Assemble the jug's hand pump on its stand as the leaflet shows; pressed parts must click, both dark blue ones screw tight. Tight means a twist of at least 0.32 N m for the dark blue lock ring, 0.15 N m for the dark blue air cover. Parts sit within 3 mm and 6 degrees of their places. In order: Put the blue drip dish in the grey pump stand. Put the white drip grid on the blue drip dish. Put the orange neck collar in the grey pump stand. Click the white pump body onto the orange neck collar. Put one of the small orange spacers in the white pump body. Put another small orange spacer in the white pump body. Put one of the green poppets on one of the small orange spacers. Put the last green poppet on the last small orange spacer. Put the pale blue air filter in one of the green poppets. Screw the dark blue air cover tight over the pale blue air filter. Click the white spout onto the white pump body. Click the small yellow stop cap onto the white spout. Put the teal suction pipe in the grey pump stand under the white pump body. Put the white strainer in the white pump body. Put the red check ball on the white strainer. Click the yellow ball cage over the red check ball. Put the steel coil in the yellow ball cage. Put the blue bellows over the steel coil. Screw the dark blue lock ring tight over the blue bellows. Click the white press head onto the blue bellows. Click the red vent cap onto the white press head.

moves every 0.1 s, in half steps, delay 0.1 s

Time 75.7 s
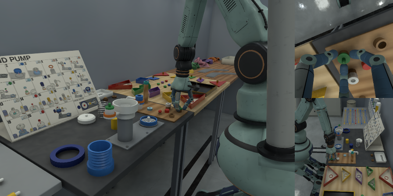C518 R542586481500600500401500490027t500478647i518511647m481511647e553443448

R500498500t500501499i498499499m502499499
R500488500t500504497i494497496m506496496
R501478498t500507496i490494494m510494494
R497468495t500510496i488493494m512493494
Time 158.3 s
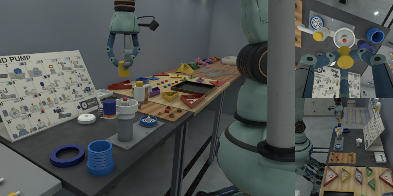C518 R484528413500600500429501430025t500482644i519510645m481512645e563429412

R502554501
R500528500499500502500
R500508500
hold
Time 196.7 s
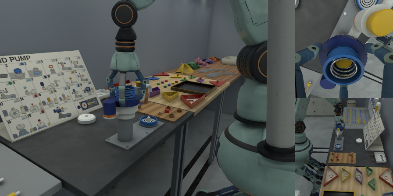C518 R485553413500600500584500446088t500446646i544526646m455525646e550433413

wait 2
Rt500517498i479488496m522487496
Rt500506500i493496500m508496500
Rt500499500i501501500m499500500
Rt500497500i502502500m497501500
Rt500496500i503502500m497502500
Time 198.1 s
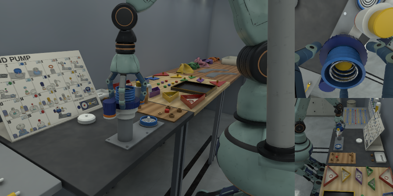C518 R484554413500600500584500446099t500442646i550529647m450529647e550433413

R499480502
R497488501
hold
hold
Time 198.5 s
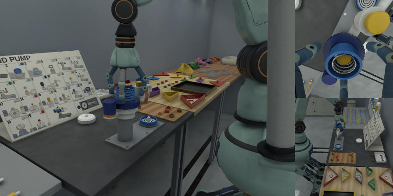C518 R484550413500600500584500446099t500442646i550529647m450529647e552432413

hold
Rt500512500i490494500m510494500
hold
Rt500510500i490494500m510494500
Ri496497500m504498500
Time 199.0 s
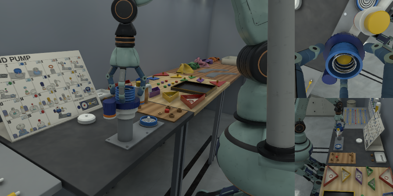C518 R484550413500600500584500446083t500451647i543525647m457525647e552432413

Rt500504500i496497500m504498500
Rt500505500i494496499m507496499
Rt500516496i479488494m521488494
Rt500507499i491495498m508495498
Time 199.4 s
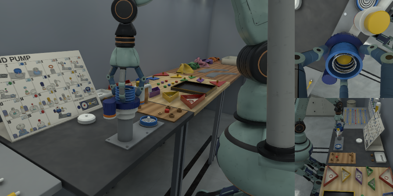C518 R484550413500600500584500446069t500457647i537521647m463521647e552432413

R500498500500482500500t500497501i504503501m496503501
R500498500500452500500m495503501
R500506500500448500500t500497501i505503501m495503501
R500516500500470500500t500499500i502501500m498501500
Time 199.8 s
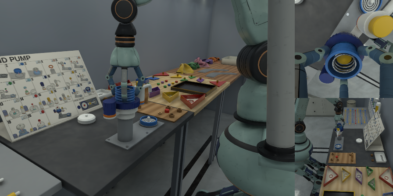C518 R484550413500600500592500461066t500459647i535520646m465520646e552432413

R500518500500518500500
R500510500500568500500i499500500m501499500
R500510500500598500500
R500510500500608500500t500501500
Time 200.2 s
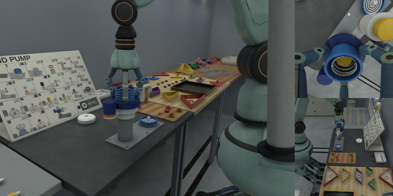C518 R484551413500600500588500452070t500457647i538521646m463522646e551433413

R500510500500610500500i498500501
R500510500500612500500
R500510500500612500500
R500510500500610500500i498500501m501498501
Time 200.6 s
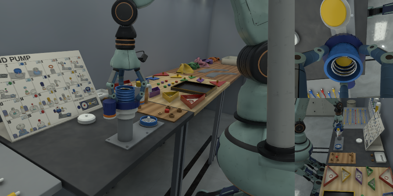C518 R484551413500600500525500403069t500458647i537521646m463522646e551433413

R500510500500608500500
R500510500501610498500
R500510500503610499500i497501501
R500510500503612499500i497501500m502498501
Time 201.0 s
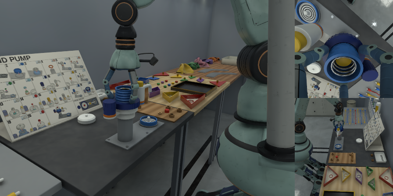C518 R484551413500600499438499421068t500458647i537520647m463521647e551433413

R500512500501610498500
R500512500501608498500
R502512501501612498500
R502510501501610498500i498502500m502499500
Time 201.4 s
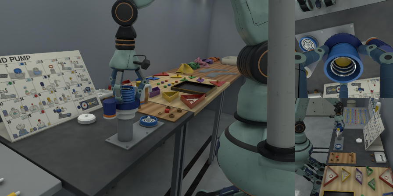C518 R484552413499600500402499482068t500458647i536520647m463521647e551433413

R502510501499610497500
R503510499499612497500
R503510499499610497500m502498500
R501510498498610499500t500499500
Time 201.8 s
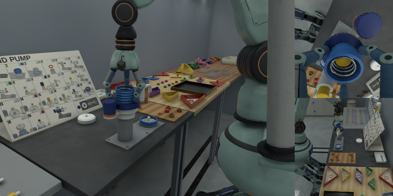C518 R484552413499600500426499567067t500459647i535521646m463522647e551433413

R501510498498612499500i500501501
R503510499499610497500
R503510499500612500500m499496501
R503510499500610500500i501501501
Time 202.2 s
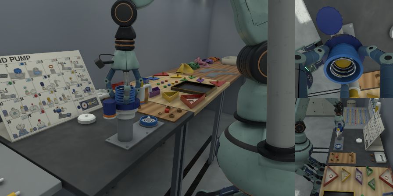C518 R484552413500600500489500599066t500458647i535521646m466522646e551433413

R503510499498610499500m498496501
R501512498498612499500i501500500m497496501
R501512498498610499500i501500500
R501512498500610500500m496496501
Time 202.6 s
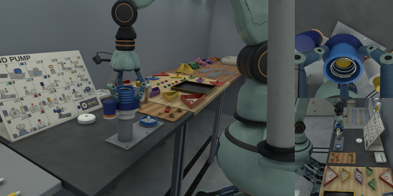C518 R484552413500600501565500576066t500458647i535522647m466521646e551433413

R499510497500586500500i502500501m495496501
R499510497500540500500
R499510497500512500500m494497501
Ri502500501
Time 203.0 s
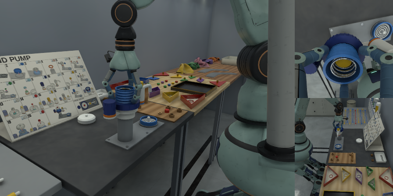C518 R484552413501600500596499528066t500458647i536522646m466520646e550433413

hold
R498506499
R498496499t500501500m495499500
R498492499499478502500i502499500m495500500
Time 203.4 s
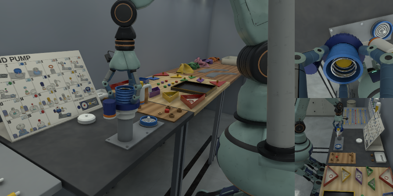C518 R484552413501600500596499527068t500458647i536522647m463519647e550433413

R501494498499438502500i500499500m500502500
R502498501500410500500t500499500m503503500
R500498500500400500500t500499500
R498500499498400499500
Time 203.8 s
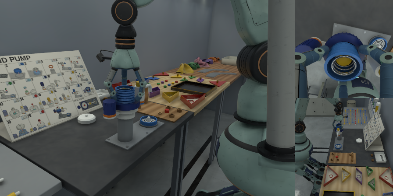C518 R484551413500600500571500570069t500458647i537521647m462521647e551433413

R500500500498400499500
R500500500500400500500m501500500
R500500500500400500500
R500500500500400500500
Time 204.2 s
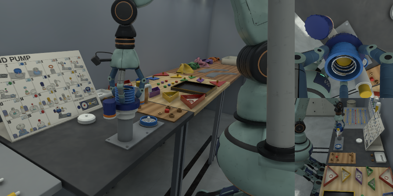C518 R484551413500600500502500600069t500458647i537521647m463521647e551433413

R500500500500400500500
R500500500498398499500
R500500500498400499500
R499500502500400500500
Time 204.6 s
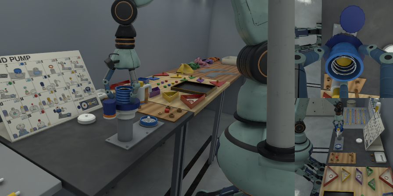C518 R484551413500600500432500573068t500458647i537521647m464521647e551433413

R500500500500400500500
R500500500500400500500
R500500500500400500500
R500500500500398500500
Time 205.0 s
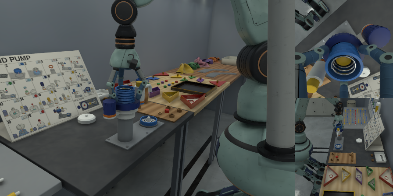C518 R484551413500600500400500505068t500458647i537521647m464521647e552433413

R500500500500400500500
R500500500500398500500
R500500500500398500500
R500500500500400500500
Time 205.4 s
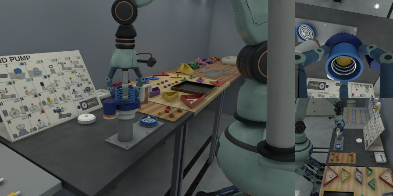C518 R484551413500600500425500434068t500458647i537521647m464521647e552433413

R500500500500400500500
R500506500500424500500
R500516500500464500500
R500516500501512498500
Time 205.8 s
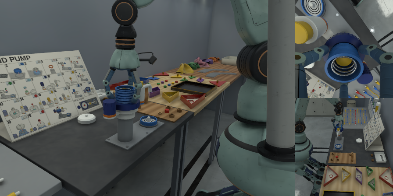C518 R484552413500600500478500403068t500458647i537521647m464521647e551433413

R500512500501562498500i499500500
R500512500500594500500i499501500
R502512501502604501500i498502500
R502512501503604499500
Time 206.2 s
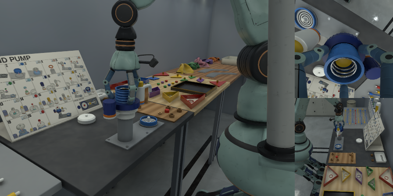C518 R484552413499600499435499424068t500458646i538520646m464521646e551433413

R500512500501604498500
R500512500501602498500i498502501
R500512500501604498500
R500512500501604498500i498503501
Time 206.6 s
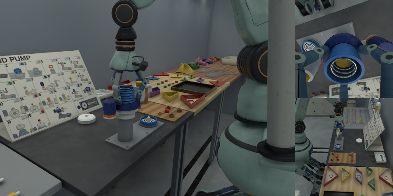C518 R484552413499600500400499490068t500458646i537519646m464522646e551433413

R500514500501606498500i498506501m499498501
R498514499501606498500i499507501m498497501
R500514500501604498500t500501500i500507501
R502514501499604497500t500502500i501507501m499498501
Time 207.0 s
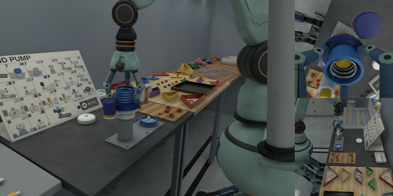C518 R484552413499600500423499563067t500457646i534519646m464522646e551433413

R502514501498602499500i502506501
R502516501498604499500m499497501
R504516501498604499500i503504501
R504516501498606499500
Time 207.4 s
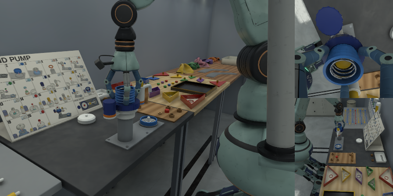C518 R484553413499600500487500599066t500458646i534522646m465523646e550433413

R503516499498606499500i504503501m496496501
R503516499498604499500
R503518499500604500500i505502502m495496502
R501518498500604500500
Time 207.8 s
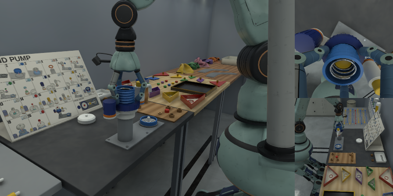C518 R484553413500600500561500579066t500458646i534523646m466522646e550433413

R501518498498602499500i505502502
R501518498498582499500t500500501m493494502
R501518496500540500500
R501518496499514502500i502507502m492493502
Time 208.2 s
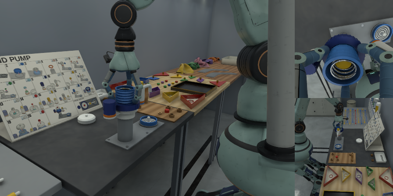C518 R484553413500600500596499529067t500459647i539517646m467525646e550433413

Rt500499500
Ri501508501m491492501
R501512496t500499500i501509501m490492501
R501496496m490491501
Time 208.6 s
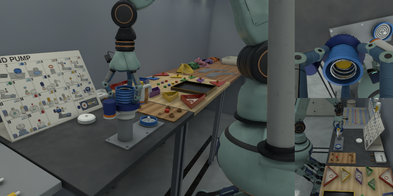C518 R484553413500600500596500528067t500459647i539516647m468525646e550433413

R501490496500484500500t500499500i500510501m489491501
R501492498500444500500i498504500m498498500
R500496500497416501500i497498499m504503499
R499500502497410501500i498496499m505504499
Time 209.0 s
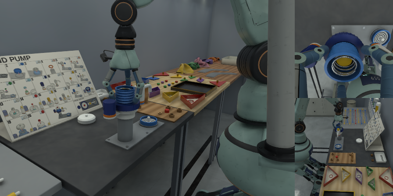C518 R484551413500600500584500554072t500458647i538525647m459517647e551433413

R499500502500408500500
R500500500500406500500m502502500
R501500498500406500500
R500500500500408500500
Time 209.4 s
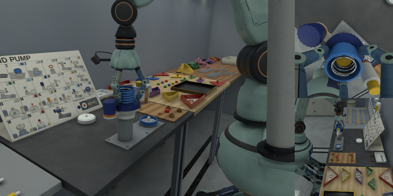C518 R484551413500600500529500596069t500458647i537522647m463521647e551433413

R500500500500408500500
R500500500500406500500
R500500500500406500500
R500500500498406499500
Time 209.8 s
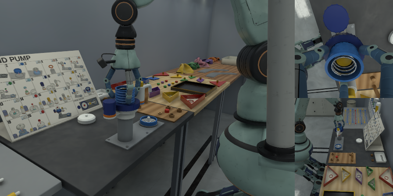C518 R484551413500600500460500592068t500458647i537522647m464521647e551433413

R499500502498406499500
R499500502500408500500
R500506500500428500500
R501516498500464500500
